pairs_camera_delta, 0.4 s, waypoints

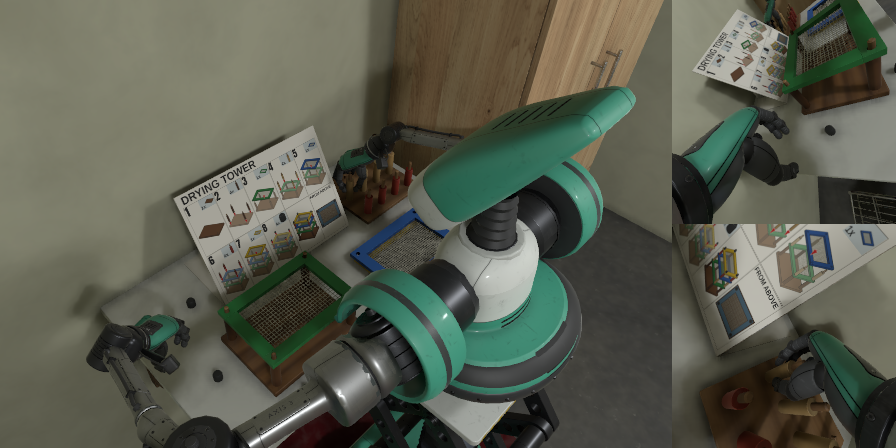R 40 -106 1619, -3 70 71, -99 -13 8, 17, tips 15 30 125, 24 62 126, 6 63 125, -10 40 66, -22 39 60. L -336 267 1156, -2 66 75, -34 70 -62, 47, tips 14 -16 124, 23 -78 125, 6 -78 125, -10 -40 66, -22 -39 59. Base. Camera 1139, 2 -70 -71

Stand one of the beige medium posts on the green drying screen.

R: position x=+0 y=-4 z=-4 grip=-17 thumb thumb_x=+1 thumb_y=+13 thumb_z=-4 index index_x=-1 index_y=-7 index_z=-3 middle middle_x=+0 middle_y=-5 middle_z=-2 ring ring_x=+0 ring_y=+0 ring_z=-3 little little_x=+1 little_y=+0 little_z=-3 | L: position x=+0 y=+0 z=+0 grip=+1 thumb thumb_x=+0 thumb_y=+0 thumb_z=+0 index index_x=+0 index_y=+0 index_z=+0 middle middle_x=+0 middle_y=+0 middle_z=+0 ring ring_x=+0 ring_y=+0 ring_z=+0 little little_x=+0 little_y=+0 little_z=-1 | base forward=+0 left=+0 turn_left=+0.0
